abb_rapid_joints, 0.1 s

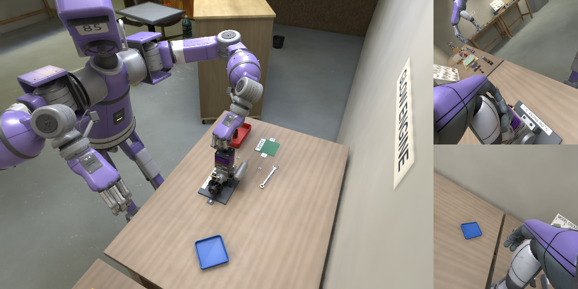R joints 124 80 -77 132 77 -83 53, 428 -273 262, 0 0 -100, 100 -1 0, 69, tips 15 5 125, 21 89 125, 4 89 126, -12 89 122. L joints 124 50 -103 98 127 -61 -60, 473 121 159, 0 1 -100, 12 99 1, 0, tips 18 -36 106, 20 -56 109, 6 -44 63, -10 -42 56. Torso joints 441. Base. Camera 876 -425 796, -46 58 -68, 79 61 -1
T_ROB_R: MoveAbsJ [124.2,80.2,-77.3,132.3,76.7,-82.7,52.8], vmax, fine, tool0;
T_ROB_R: g_MoveTo 68.9;
T_ROB_R: Set_thumb [15.2,4.9,124.5];
T_ROB_R: Set_index [21.3,88.8,125.4];
T_ROB_R: Set_middle [4.3,88.8,125.5];
T_ROB_R: Set_ring [-12.4,88.9,122.1];
T_ROB_L: MoveAbsJ [124.4,49.7,-103.4,97.6,126.7,-61.3,-59.9], vmax, fine, tool0;
T_ROB_L: g_MoveTo 0.0;
T_ROB_L: Set_thumb [17.9,-35.8,105.9];
T_ROB_L: Set_index [19.8,-56.0,108.7];
T_ROB_L: Set_middle [6.2,-44.3,63.1];
T_ROB_L: Set_ring [-9.8,-42.4,56.4];
Set_torso [441.1];
Set_base [0.0,0.0,0.0];

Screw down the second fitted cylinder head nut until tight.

T_ROB_R: MoveAbsJ [124.3,80.0,-77.2,132.2,76.8,-82.9,52.8], vmax, fine, tool0;
T_ROB_R: g_MoveTo 69.1;
T_ROB_R: Set_thumb [15.4,5.1,124.5];
T_ROB_R: Set_index [21.3,88.7,125.4];
T_ROB_R: Set_middle [4.3,88.7,125.5];
T_ROB_R: Set_ring [-12.3,88.3,122.1];
T_ROB_L: MoveAbsJ [121.4,40.3,-100.4,84.2,132.7,-81.0,-87.3], vmax, fine, tool0;
T_ROB_L: Set_thumb [18.6,-44.1,101.3];
T_ROB_L: Set_index [20.7,-45.8,102.8];
T_ROB_L: Set_middle [6.2,-44.4,63.0];
T_ROB_L: Set_ring [-9.8,-42.5,56.3];
Set_base [0.0,0.3,0.0];
